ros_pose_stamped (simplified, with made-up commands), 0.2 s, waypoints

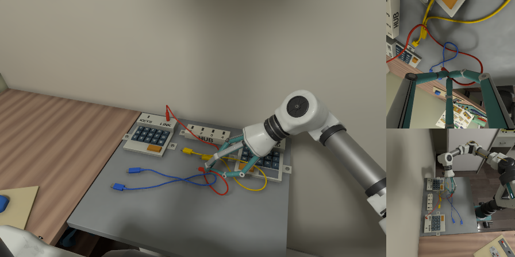R 455 -99 88, -16 67 -73, -97 -25 -2, 5, tips 0 -13 199, 5 -2 195, -8 1 197. Base. Camera -21 -202 673, 71 22 -67, 28 -96 -2
pose: {position: {x: 0.4545, y: -0.0992, z: 0.0880}, orientation: {x: -0.736, y: 0.567, z: 0.287, w: 0.233}}
gripper: {position: 0.0054}
thumb: {thumb_x: 0.0000, thumb_y: -0.0129, thumb_z: 0.1991}
index: {index_x: 0.0055, index_y: -0.0020, index_z: 0.1953}
middle: {middle_x: -0.0085, middle_y: 0.0014, middle_z: 0.1972}
base: {forward: 0.0000, left: 0.0000, turn_left: 0.000}

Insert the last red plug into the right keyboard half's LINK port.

pose: {position: {x: 0.4795, y: -0.1278, z: 0.0981}, orientation: {x: -0.610, y: 0.709, z: 0.306, w: 0.179}}
gripper: {position: 0.0082}
thumb: {thumb_x: 0.0000, thumb_y: -0.0118, thumb_z: 0.1987}
index: {index_x: -0.0106, index_y: -0.0036, index_z: 0.1890}
middle: {middle_x: 0.0073, middle_y: -0.0027, middle_z: 0.1913}
